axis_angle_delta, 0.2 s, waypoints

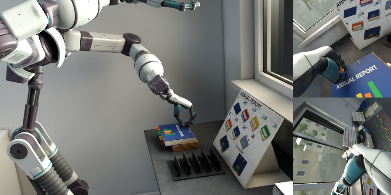R 625 -441 738, 95 30 -1, 27 -87 -41, 119, tips 21 -14 152, 30 130 154, 6 130 155. L 673 36 79, 0 0 -100, -100 -5 0, 11, tips 27 -46 152, 34 -76 154, 8 -79 153. Base. Camera 396 -1630 740, 5 96 -28, 99 -9 -10

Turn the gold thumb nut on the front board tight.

right position: 0.1 0.1 0.0; rotation: -0.24 0.89 -0.40 0.1; thumb: 0.0 0.0 0.0
left position: 0.3 0.3 -0.1; rotation: -0.01 -0.05 -1.00 9.5; gripper: 0.0; thumb: -0.2 -2.7 -1.2; index: -0.2 1.2 -0.4; middle: 0.0 1.3 -0.5
base: 0.0 0.0 0.0
